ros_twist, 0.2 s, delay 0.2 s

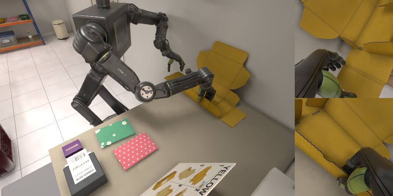R 576 -39 837, -8 -13 -99, 54 83 -15, 0, tips 16 36 124, 20 50 125, 4 49 123, -12 46 121, -28 49 109. L 391 196 870, 7 1 -100, -96 -27 -7, 72, tips 15 -4 125, 21 -91 126, 4 -90 126, -13 -90 122, -28 -91 109. Base. Camera 441 -767 1460, -19 71 -67, 97 26 0

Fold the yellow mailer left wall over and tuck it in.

right_twist: {linear: {x: 0.071, y: 0.093, z: 0.003}, angular: {x: 0.30, y: -0.21, z: 0.00}}
right_gripper: {position: 0.000}
right_thumb: {thumb_x: 0.000, thumb_y: 0.000, thumb_z: 0.000}
right_index: {index_x: 0.000, index_y: 0.000, index_z: 0.000}
right_middle: {middle_x: 0.000, middle_y: 0.000, middle_z: 0.000}
right_ring: {ring_x: 0.000, ring_y: 0.000, ring_z: 0.000}
right_little: {little_x: 0.000, little_y: 0.000, little_z: 0.000}
left_twist: {linear: {x: -0.147, y: 0.138, z: -0.097}, angular: {x: 0.05, y: -0.15, z: -0.26}}
left_gripper: {position: 0.096}
left_thumb: {thumb_x: -0.005, thumb_y: 0.058, thumb_z: -0.048}
left_index: {index_x: 0.000, index_y: -0.020, index_z: -0.017}
left_middle: {middle_x: 0.000, middle_y: -0.021, middle_z: -0.015}
left_ring: {ring_x: 0.000, ring_y: -0.028, ring_z: -0.020}
left_little: {little_x: -0.005, little_y: -0.022, little_z: -0.026}
cmd_vel: {linear: {x: 0.000, y: 0.000}, angular: {z: 0.00}}
